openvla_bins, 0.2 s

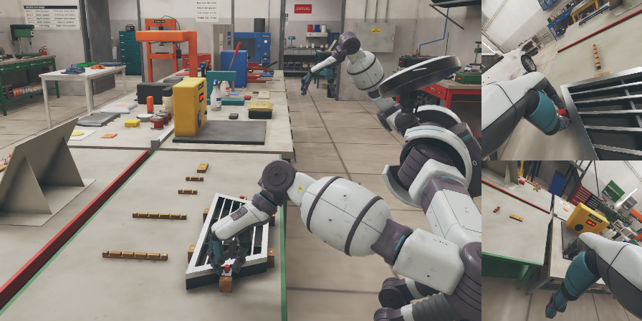R 361 -313 1920, -1 95 31, -91 -13 40, 119, tips 21 -14 152, 30 130 154, 6 130 155. L -31 257 1010, -7 96 28, 92 -5 38, 9, tips 21 -37 153, 23 -79 155, 9 -55 79. Base. Camera 1489, 0 -95 -31

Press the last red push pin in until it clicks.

128 128 128 128 128 128 255 128 128 128 128 128 128 128 128 128 128 127 128 128 128 128 20 128 128 128 128 128 128 128 128 132 128 128 128
